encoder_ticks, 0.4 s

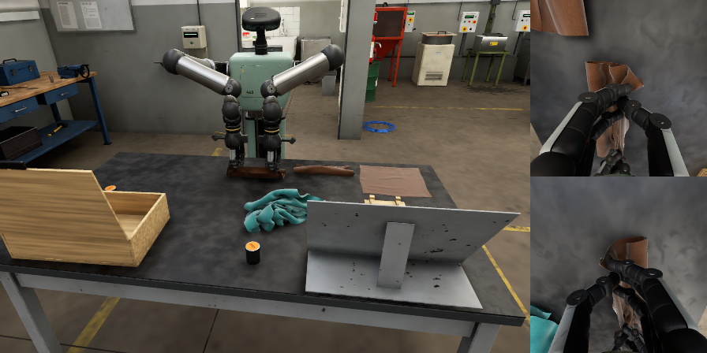R joints 112 19 -116 99 -68 15 -4, 535 -82 60, 3 1 -100, -99 13 -3, 0, tips 0 -8 145, 23 -6 142, 0 8 148, -23 -3 145. L joints 113 16 -118 95 -66 18 -19, 547 71 58, 2 0 -100, 99 -12 2, 0, tips 0 8 144, 23 9 141, 0 -8 148, -23 3 144. Torso joints 690. Base. Camera 1799 141 666, -88 -7 -46, -7 100 -3
3317,2269,733,3175,1274,2223,2003,0,0,-8,145,23,-6,142,0,8,148,-23,-3,145,3328,2228,702,3129,1299,2255,1833,0,0,8,144,23,9,141,0,-8,148,-23,3,144,690,0,0,2048

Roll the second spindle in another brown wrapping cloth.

3325,2285,752,3258,1266,2184,2069,0,0,12,133,23,-6,142,0,-8,142,-23,-9,141,3336,2264,719,3219,1297,2212,1887,0,0,-11,134,23,10,141,0,9,141,-23,8,142,690,0,0,2048
